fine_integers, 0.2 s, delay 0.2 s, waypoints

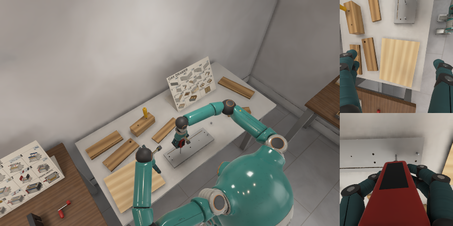R 471 81 163, 1 0 -100, -1 100 0, 35, tips 0 -27 144, 12 25 146, -12 26 146. L 420 331 336, 28 -23 -93, -96 -2 -28, 126, tips 0 80 143, 12 -79 144, -12 -79 144. Base. Camera -43 534 1403, 48 -35 -80, -61 -80 -2
47129,8061,16310,-180,31340,-48,3486,0,-2670,14439,1152,2479,14577,-1152,2573,14611,42025,33146,33611,-21410,21752,-5643,12610,0,7981,14276,1152,-7918,14416,-1151,-7917,14413,0,0,0

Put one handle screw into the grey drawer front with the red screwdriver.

47140,8345,16506,55,31323,-111,2092,0,1633,12134,1152,-1117,12879,-1151,-962,13082,42006,33146,33618,-21468,21771,-5550,12610,0,8049,14320,1151,-7910,14423,-1151,-7903,14439,18,49,0
